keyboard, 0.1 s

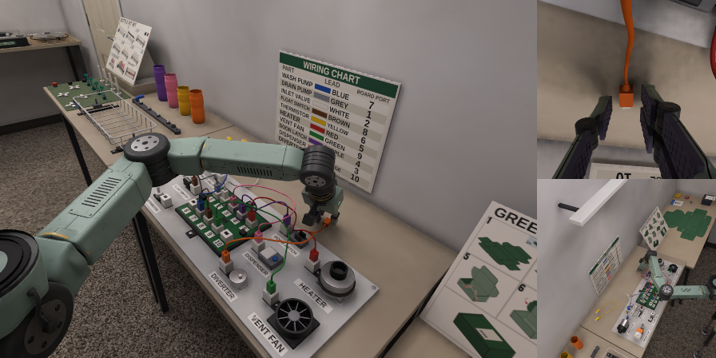R 173 555 633, 26 89 39, -83 0 55, 30. Base. Camera 1450, 2 57 82, 100 -3 0

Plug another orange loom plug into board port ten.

> f1
